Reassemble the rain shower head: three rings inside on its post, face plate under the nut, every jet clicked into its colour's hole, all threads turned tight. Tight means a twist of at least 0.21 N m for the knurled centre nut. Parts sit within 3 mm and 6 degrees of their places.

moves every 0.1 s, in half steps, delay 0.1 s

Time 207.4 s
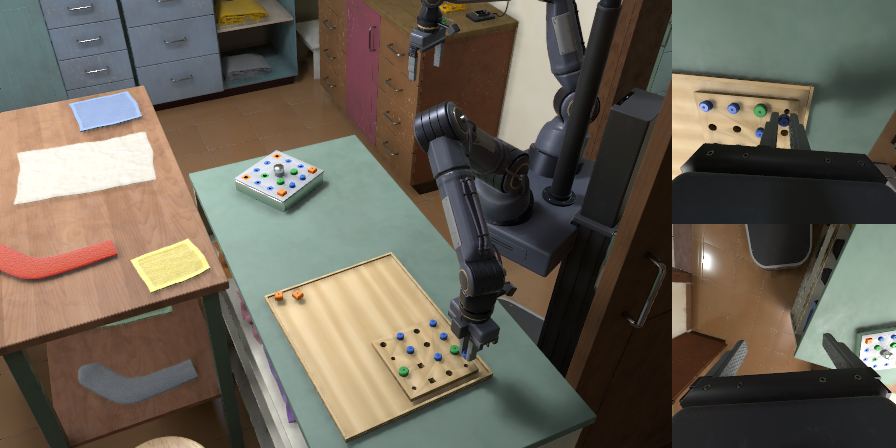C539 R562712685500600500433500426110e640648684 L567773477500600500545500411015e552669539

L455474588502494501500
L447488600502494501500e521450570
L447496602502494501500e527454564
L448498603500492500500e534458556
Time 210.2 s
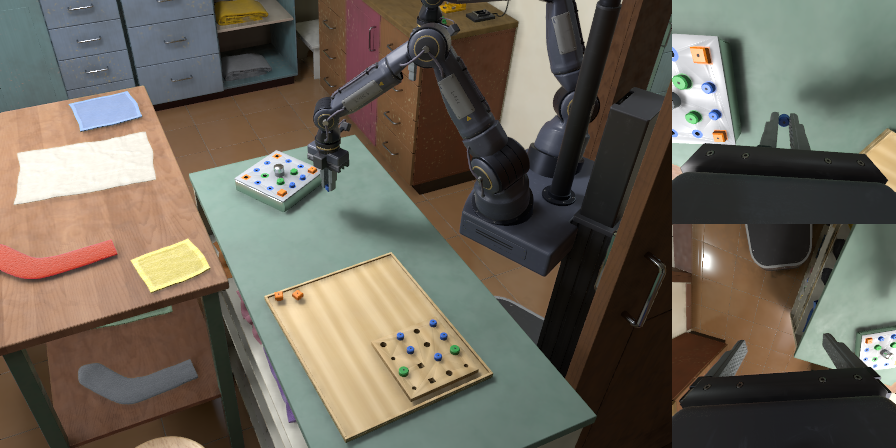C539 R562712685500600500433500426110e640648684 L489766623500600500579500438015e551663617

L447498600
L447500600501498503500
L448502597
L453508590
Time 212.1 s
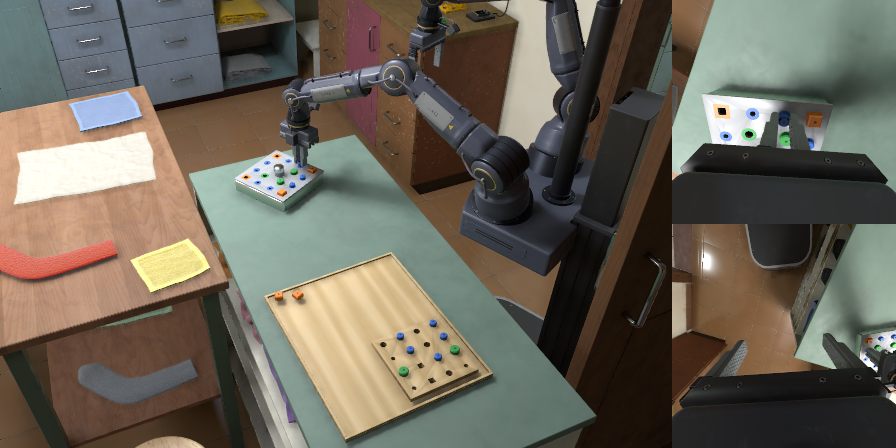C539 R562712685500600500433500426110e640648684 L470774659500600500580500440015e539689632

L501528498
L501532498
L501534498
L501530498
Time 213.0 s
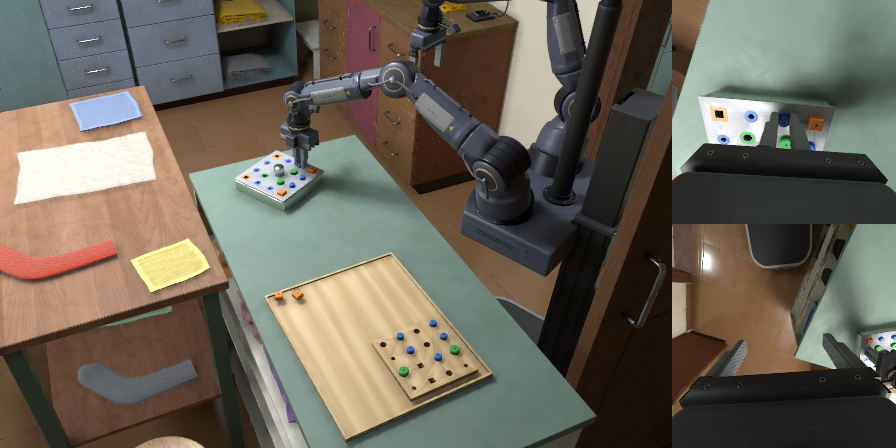C539 R562713685500600500433500426110e640648684 L470775659500600500580500440015e539690632

L501496498
hold
hold
L501494498499500502512
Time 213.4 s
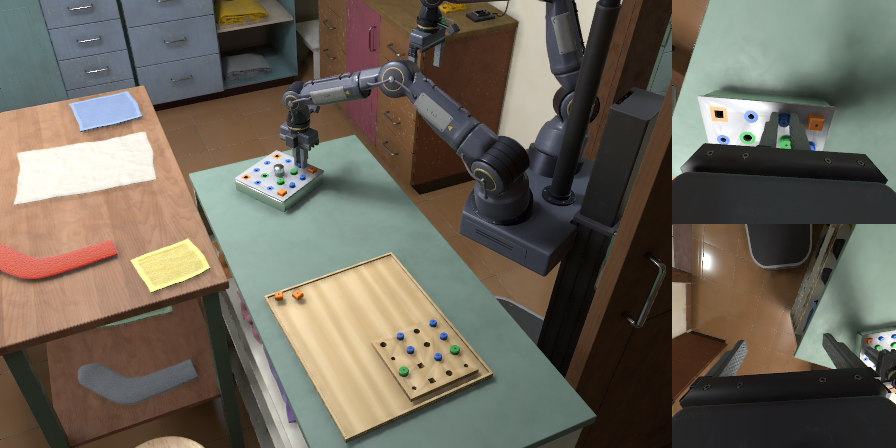C539 R562712685500600500433500426110e640648684 L470775659500600500580500440015e539690632

hold
hold
hold
hold
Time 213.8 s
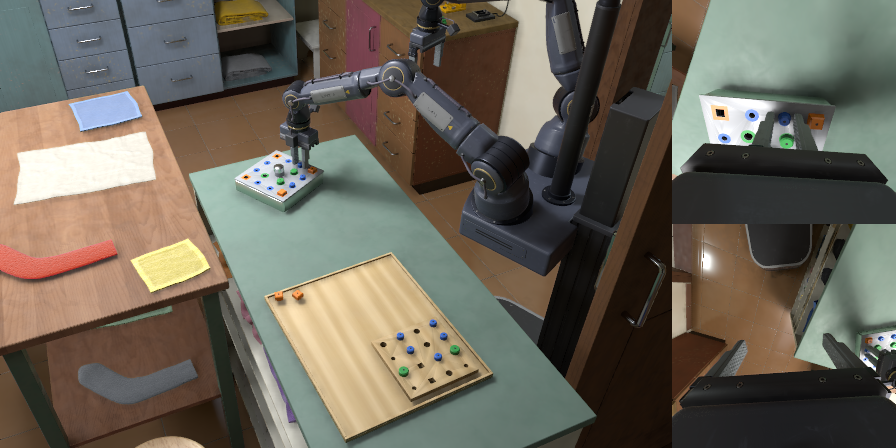C539 R562712685500600500433500426110e640648684 L470775658499600500580500440027e539689632

hold
hold
L504500499
Le502508507
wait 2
L503498499
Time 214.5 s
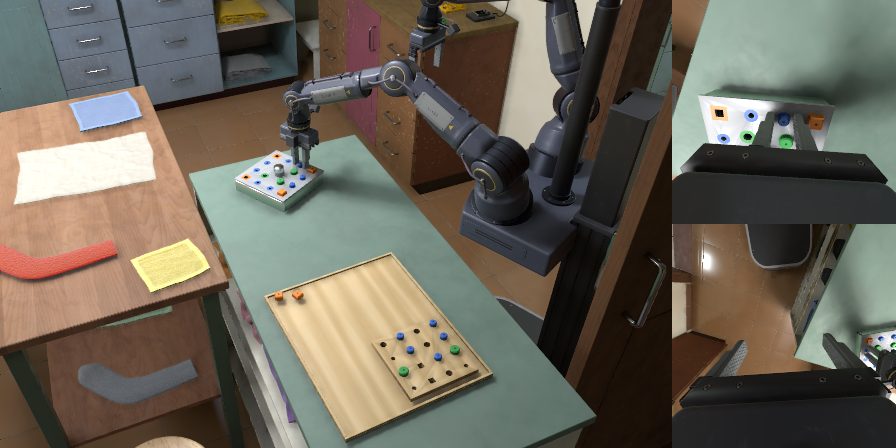C539 R562712685500600500433500426110e640648684 L470775658500600500580500440027e540690633

hold
L503496499
L503484499
L503474497
L508472484
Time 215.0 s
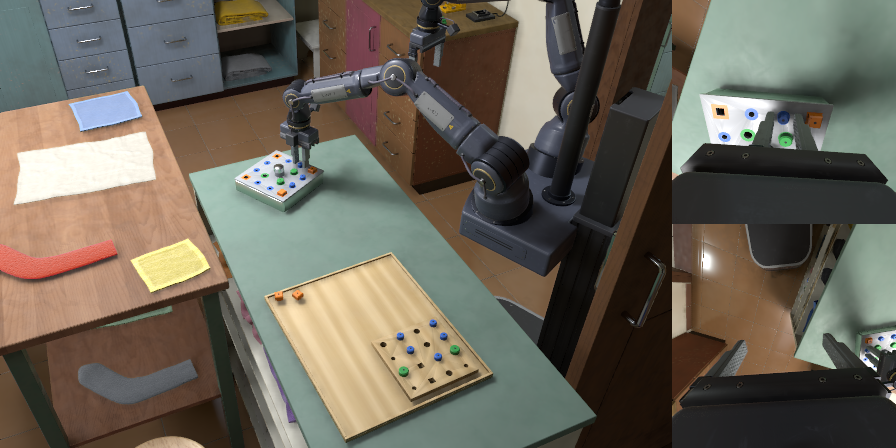C539 R562712685500600500433500426110e640648684 L470772658500600500580500440027e540688632

L514476465
L523484438
L531490415500502500500
L536494400500506500500
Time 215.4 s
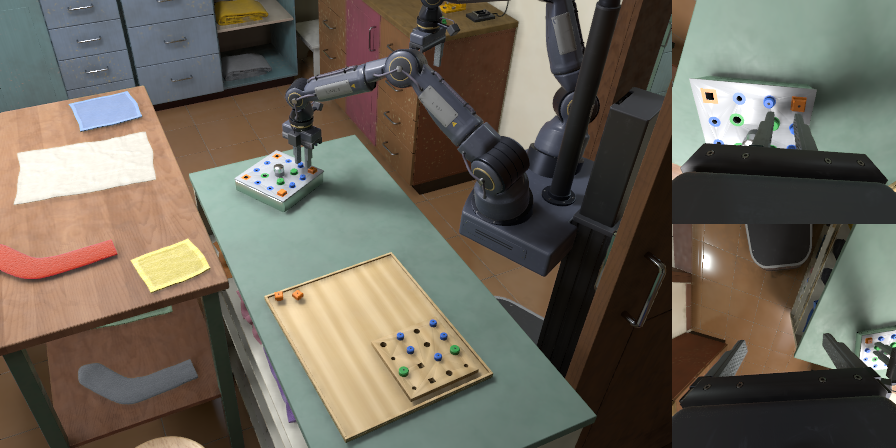C539 R562712685500600500433500426110e640648684 L474769647499600500580501440027e544678628

L538496395500508500506
L538498393500508500500
L540498393500506500500
L538498395498508499500
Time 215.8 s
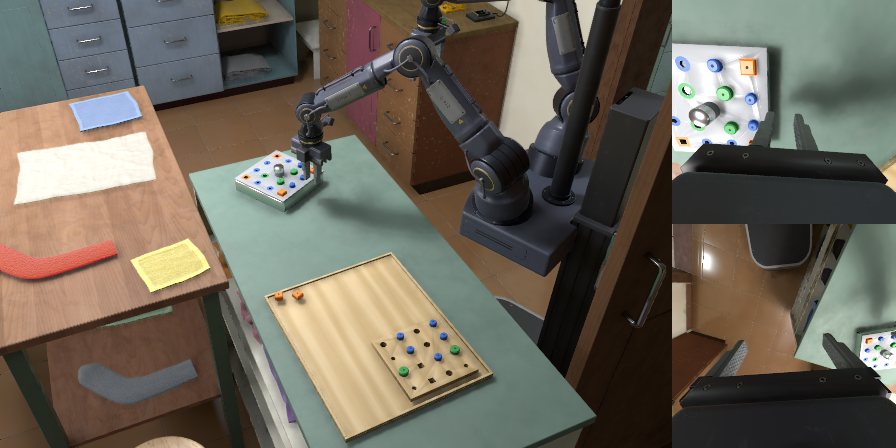C539 R562712685500600500433500426110e640648684 L480769628499600501577501436033e546669620

L538498393499508497500e508466452
L538498395501508498500
L538498395500510500500
L537498396500510500500
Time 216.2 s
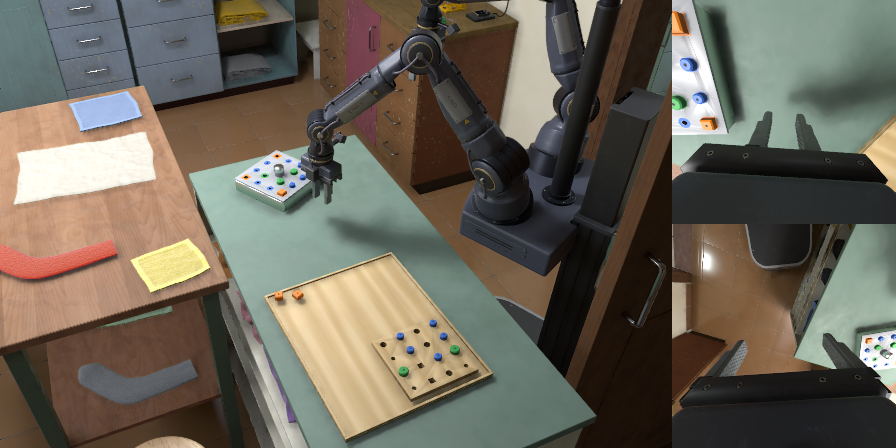C539 R562712685500600500433500426110e640648684 L488769605500600501573501432033e548661608

L538498395498510499500
L538498395498510499500
L539498397500510500500
L539498397500510500500
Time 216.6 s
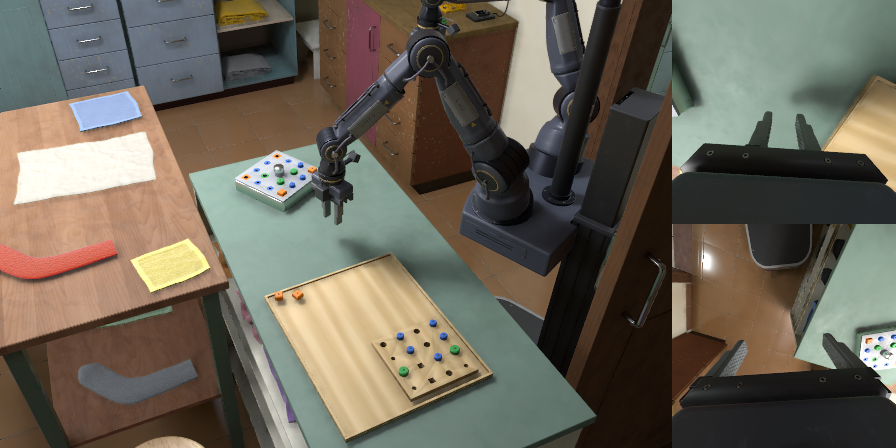C539 R562712685500600500433500426110e640648684 L496769580500600501567500425033e551655592

L537498396500510500500
L538498395499510502500
L538498395499510502500
L539498397498510499500
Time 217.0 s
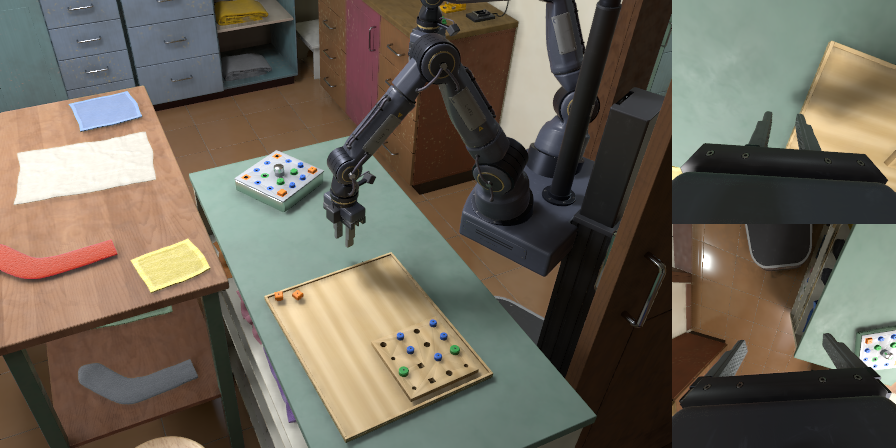C539 R562712685500600500433500426110e640648684 L504769558499600501561501421033e553653580

L537498396498510499500
L537498396500510500500
L538498395500510500500
L538498395500510500500
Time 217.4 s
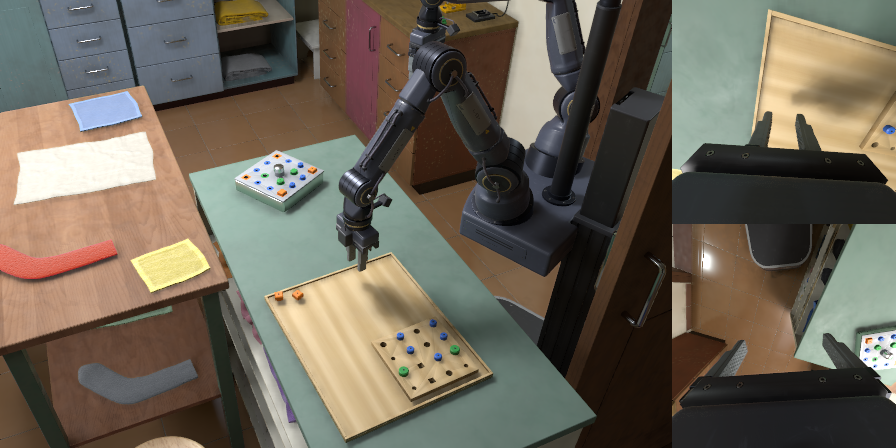C539 R562712685500600500433500426110e640648684 L511769537500600501555501416033e553653570

L538498395498510499500
L537498396498508499500
L539500397500508500500
L540500393499508502500
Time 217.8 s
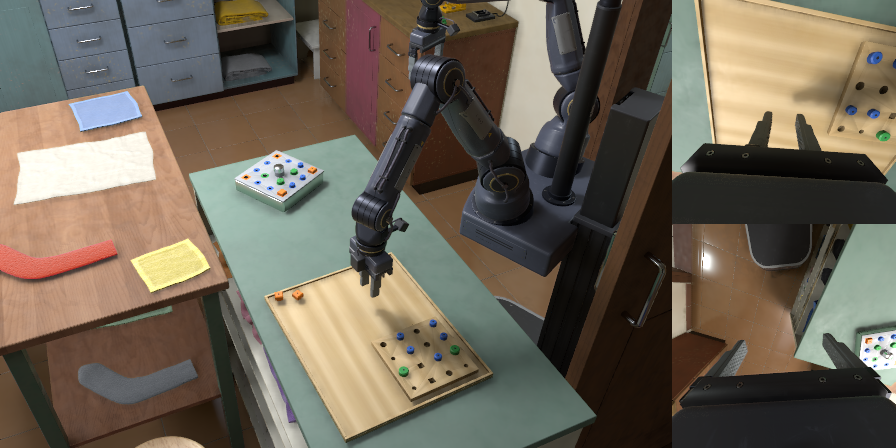C539 R562712685500600500433500426110e640648684 L519769515500600500550500413033e551657562

L540500393499508502500
L537498396500506500500
L537498396500506500500
L537500396e481544449
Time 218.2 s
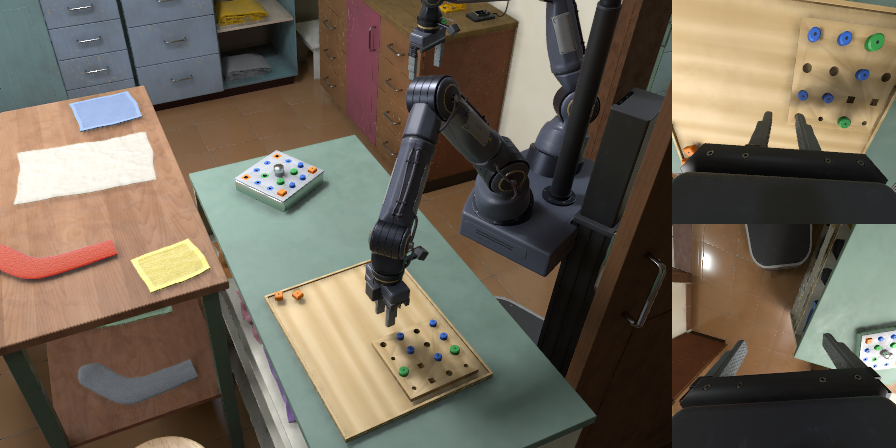C539 R562712685500600500433500426110e640648684 L526769493500600501545501411033e548664551

L540502395
L534510406
L528518423
L521522450
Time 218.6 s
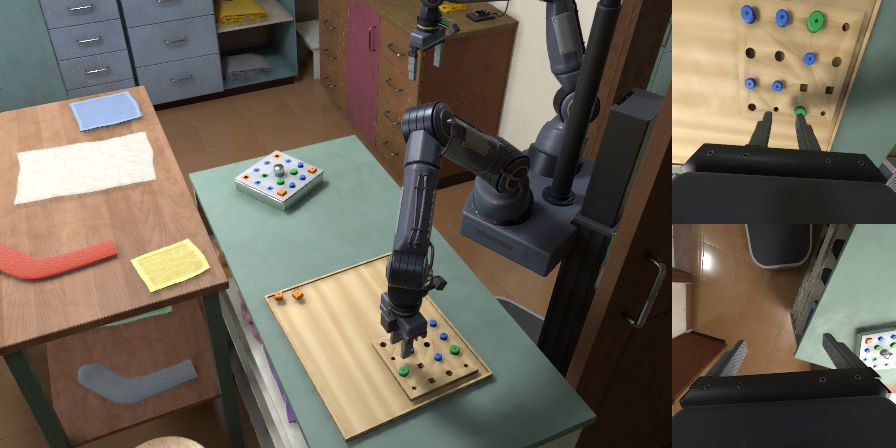C539 R562712685500600500433500426110e640648684 L532771475500600501545501410033e546672542

L511520479
L504512493
hold
hold
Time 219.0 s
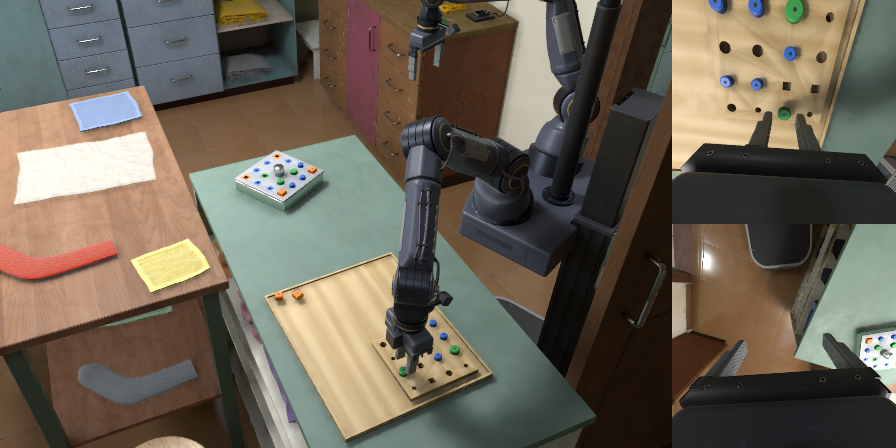C539 R562712685500600500433500426110e640648684 L534775470500600500545500411033e545677537

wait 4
L501498503
hold
hold
hold
L503506499
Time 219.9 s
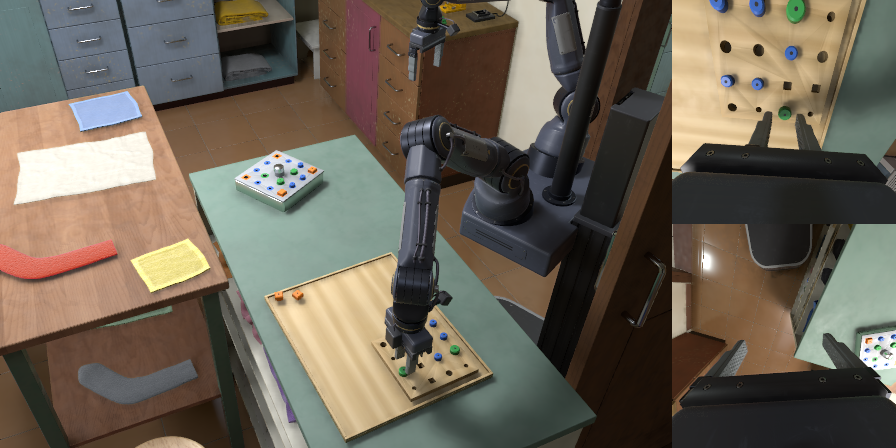C539 R562712685500600500433500426110e640648684 L534775470500600500545500411033e545677537

L503512499
L503520499
L502524501
L502522501
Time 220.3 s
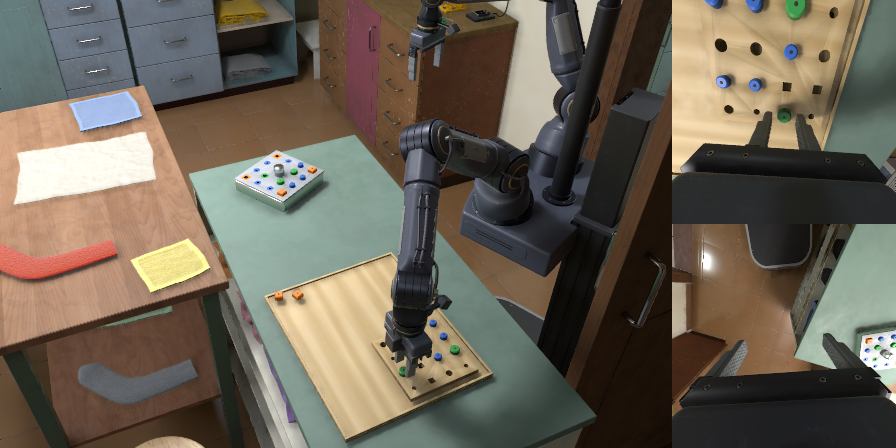C539 R562712685500600500433500426110e640648684 L534779470500600500545500411033e545679536

L504516501
hold
L502502501
hold
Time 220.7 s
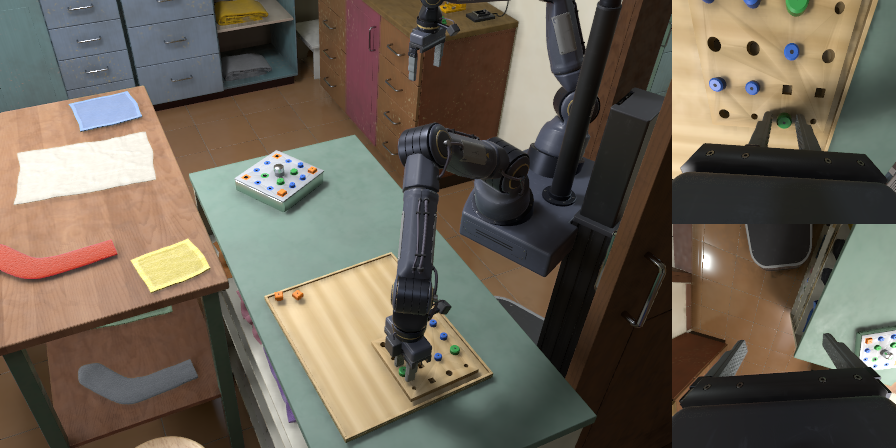C539 R562712685500600500433500426110e640648684 L534781470500600500545500411033e544680535

L502498501500500500467
hold
hold
hold
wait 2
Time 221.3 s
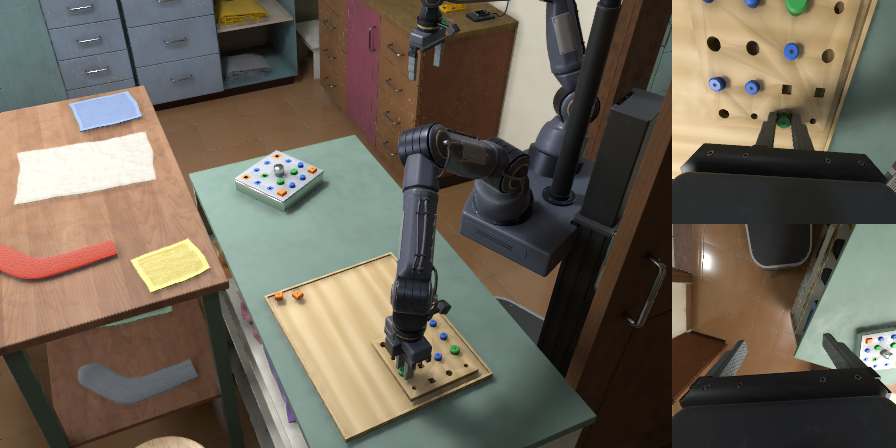C539 R562712685500600500433500426110e640648684 L534781470500600500545500411020e544680535

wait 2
L502496501
L502490501
L502482501
L502480501
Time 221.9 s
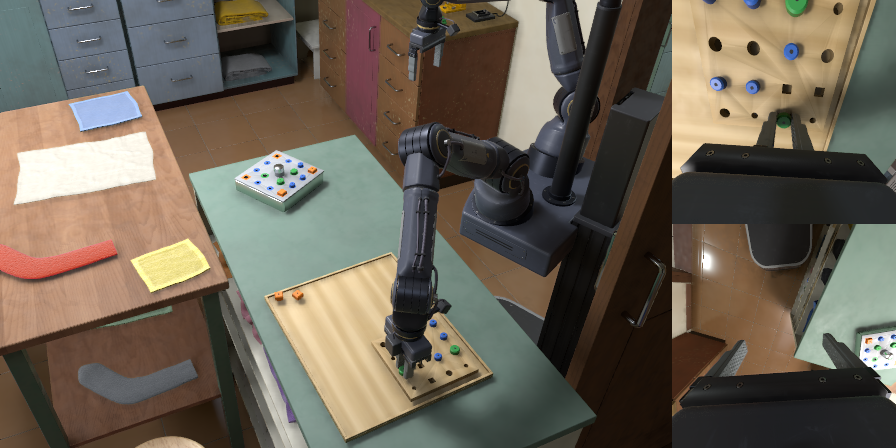C539 R562712685500600500433500426110e640648684 L534779470500600500545500411020e545679536

L502486501
hold
hold
hold
L502490501
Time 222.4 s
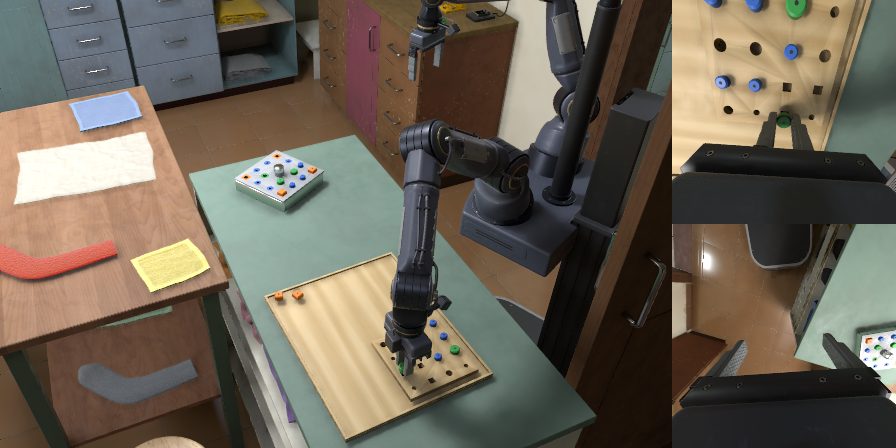C539 R562712685500600500433500426110e640648684 L534778470500600500545500411020e545679536

L502480501
L502464501
L504456501
L504460499
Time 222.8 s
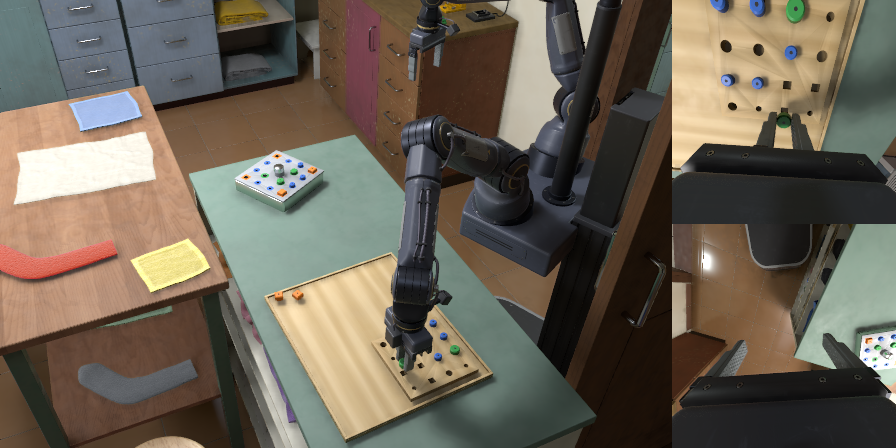C539 R562712685500600500433500426110e640648684 L534772470500600500545500411020e546675538

L503472499
hold
L502496501
hold
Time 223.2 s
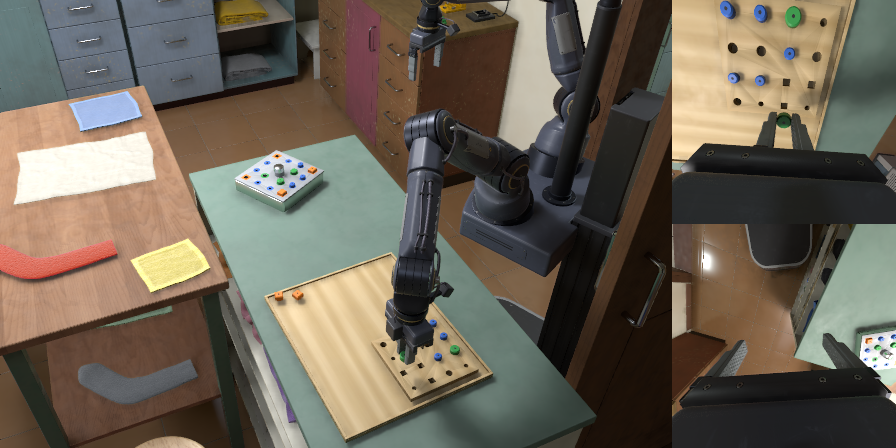C539 R562712685500600500433500426110e640648684 L534768470500600500545500411020e547674538

hold
B503498500
B513494500
B527488500
B540482500
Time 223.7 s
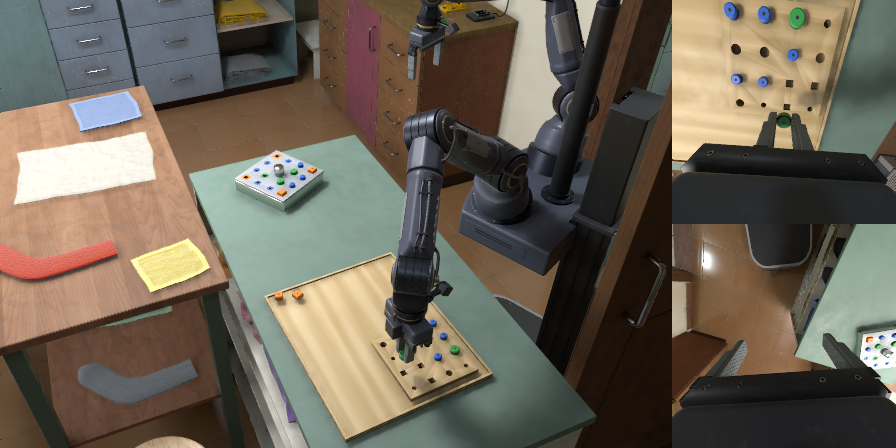C539 R560712689500600500433500426110e638648689 L532768474500600501545501411020e545674544

L497496508498500499500 B549478500
B553476500
B555475500
B549478500
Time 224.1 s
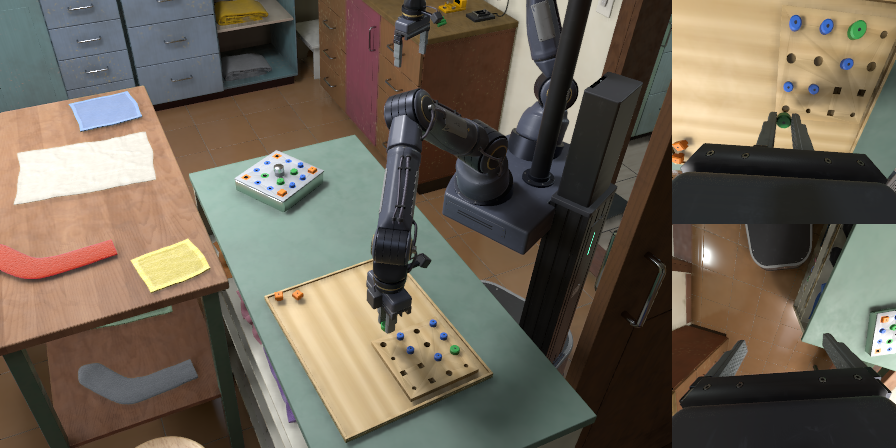C539 R550713712500600500433500426110e628648711 L522768497500600500545500411020e535674565

B540482500
B527488500
B513494500
hold
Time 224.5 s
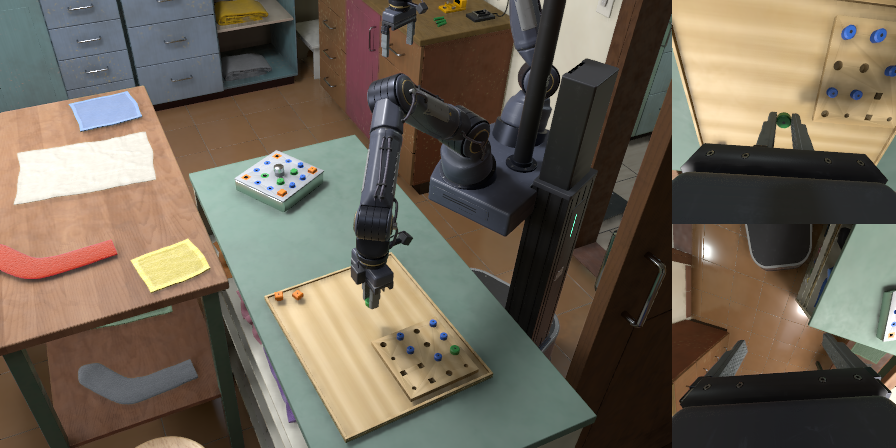C539 R544712725500600500433500426110e623648723 L517768510500600500545500411020e530674578

hold
hold
hold
hold
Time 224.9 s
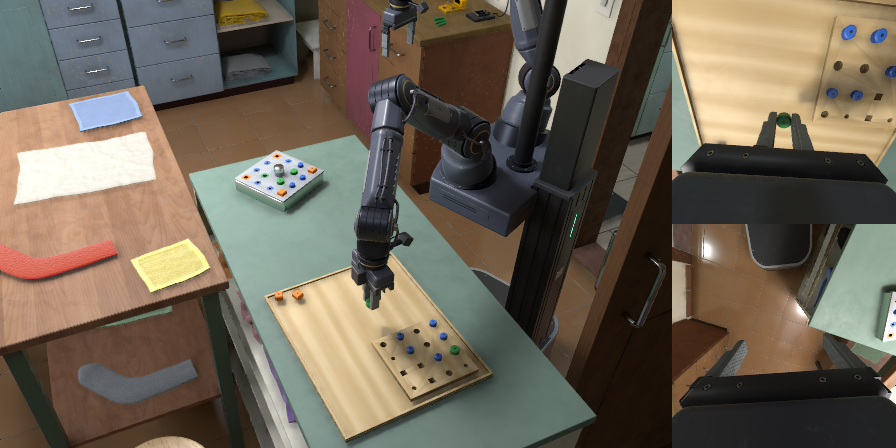C539 R545712724500600500433500426110e623648723 L517768509500600500545500411020e530674578

hold
hold
L501488504
L496478511
L484470535500498500500
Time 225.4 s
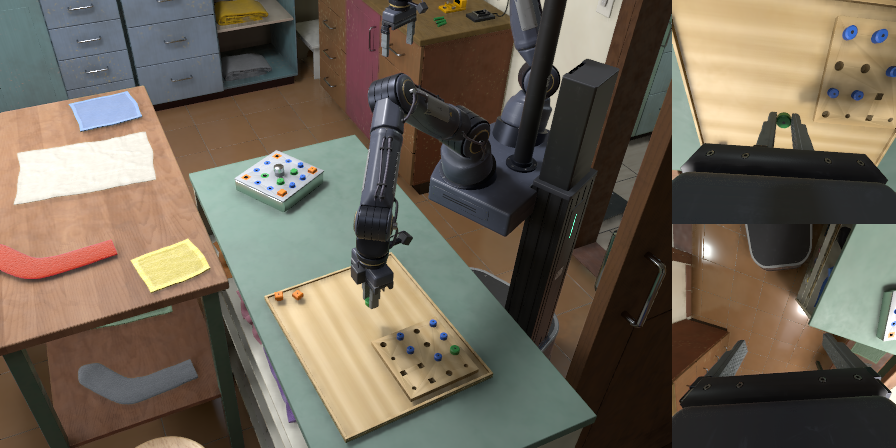C539 R545712724500600500433500426110e623648723 L517768509500600500545500411020e530673578

L472472558
L461480580500494500500
L454488592500492500500
L450494599500492500500
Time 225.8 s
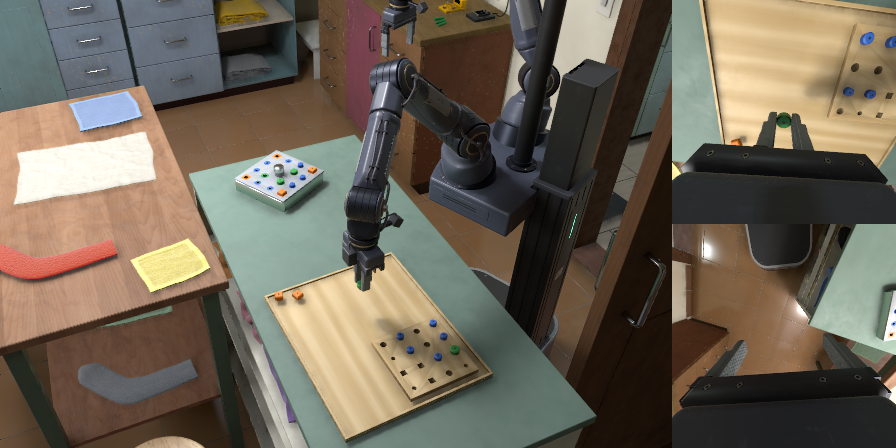C539 R545712724500600500433500426110e623648723 L510762523500600500548500412020e531664589

L450496599500490500500
L450498597502488501500
L450498597502490501500
L451498595500490500500
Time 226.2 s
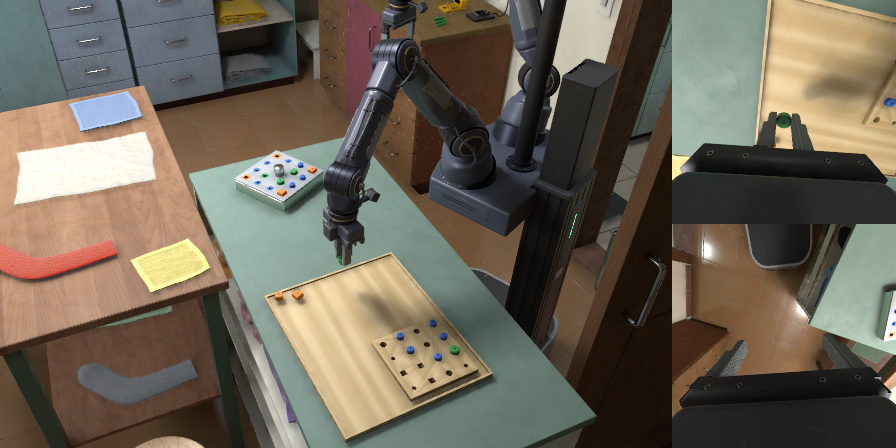C539 R545712724500600500433500426110e623648723 L498762543500600500554500416020e533658599

L453498596500488500500
L452498598502486501500
L450498597502488501500
L450498597500488500500e489498545
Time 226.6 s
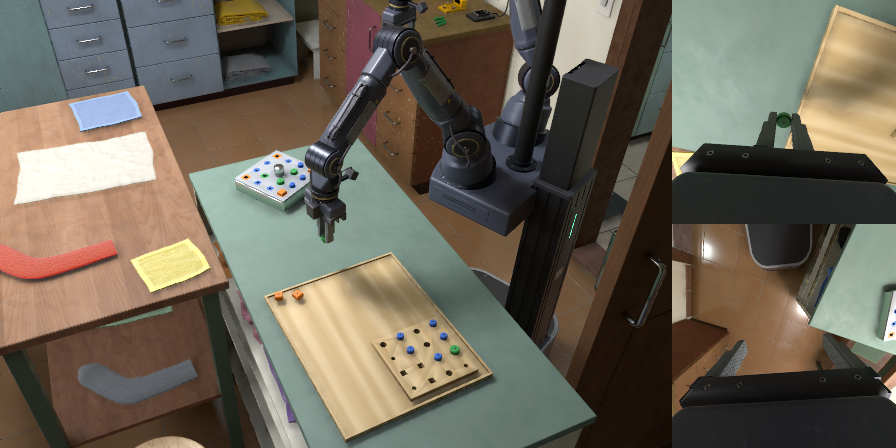C539 R545712724500600500433500426110e623648723 L488762564500600500561500421020e534656607

L450498597500486500500
L450498599500486500500
L450498597500488500500
L451498595502488501500
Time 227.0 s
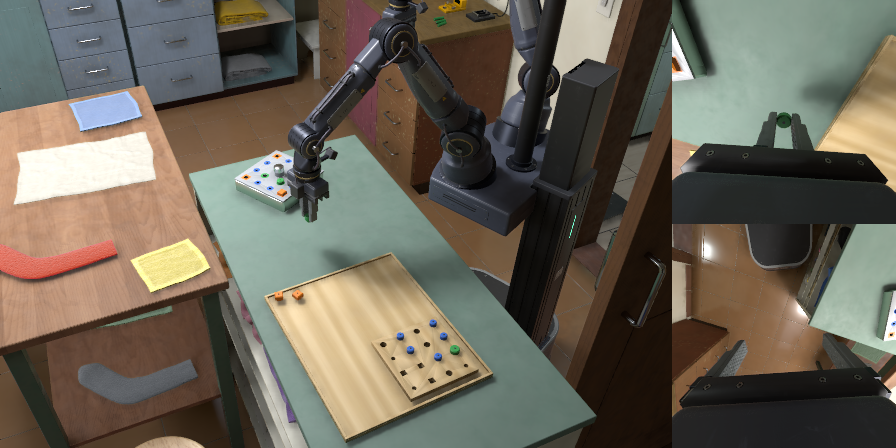C539 R545712724500600500433500426110e623648723 L477762584500600500568500427020e531656617

L451498595502488501500
L452498600500488500500
L450498599499490502500
L451498595499490502500
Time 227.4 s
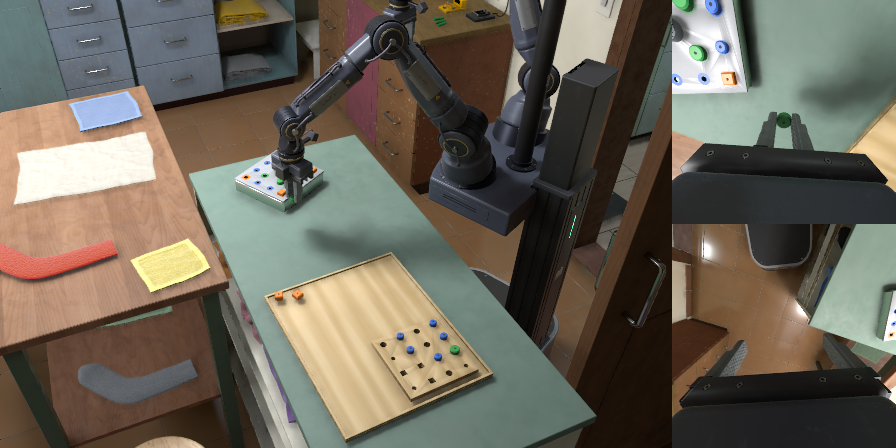C539 R545712724500600500433500426110e623648723 L466762605500600500574500433020e527660627

L450498597502490501500
L450498599502490501500
L450498597500492500500
L450502597500494500500
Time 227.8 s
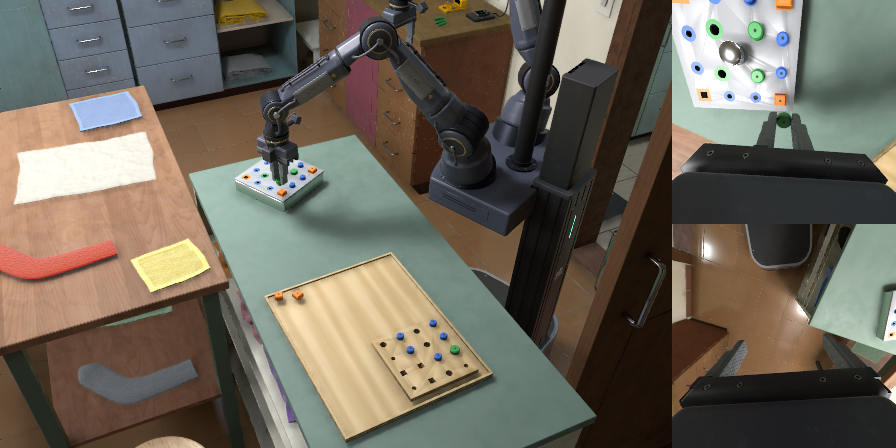C539 R545712724500600500433500426110e623648723 L455762625500600500579500439020e522666637

L454510594
L461524580e472552545
L471536562
L483538537
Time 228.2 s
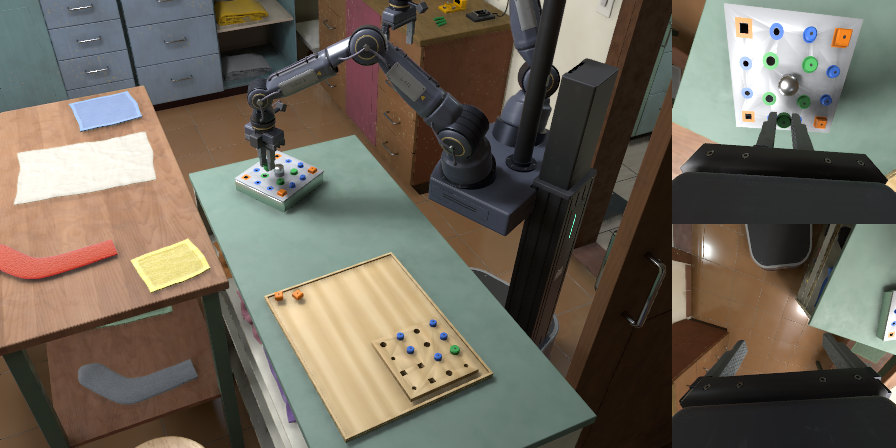C539 R545712724500600500433500426110e623648723 L445766643501600500580499440020e516676646

L494530513
L499514502
hold
hold
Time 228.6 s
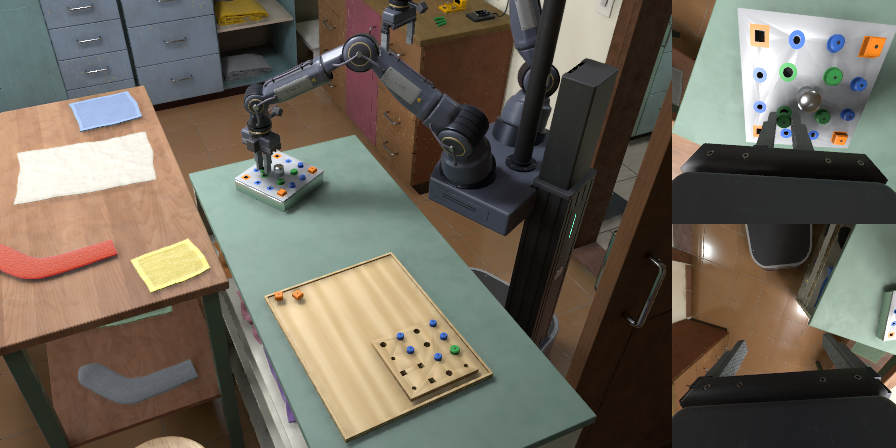C539 R545712724500600500433500426110e623648723 L443771646500600500580500440020e515679647

L504498499
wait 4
L504504501
L503512503
L504518501
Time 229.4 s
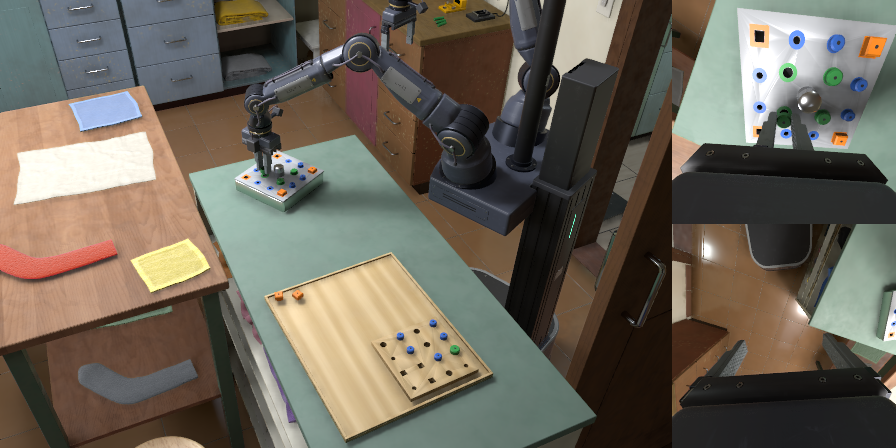C539 R545712724500600500433500426110e623648723 L444772646500600500580500440020e514680648

L502518501
L503520499
L503528499
L502532501
